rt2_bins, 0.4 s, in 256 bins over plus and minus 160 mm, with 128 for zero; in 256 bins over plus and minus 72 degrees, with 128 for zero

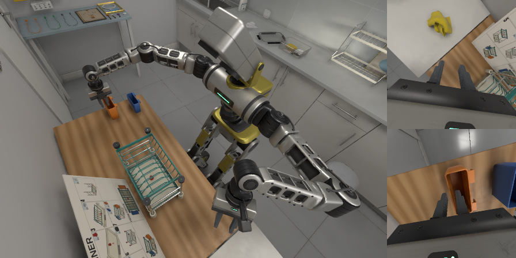R 513 -499 91, 0 0 -100, -100 3 0, 20. L 426 365 253, 34 24 -91, 57 -82 0, 36. Base. Camera 590 359 852, -41 -45 -79, -80 60 7

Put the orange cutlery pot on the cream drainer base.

0 128 128 128 128 128 128 255 128 128 128 128 128 128 173 128 128 128
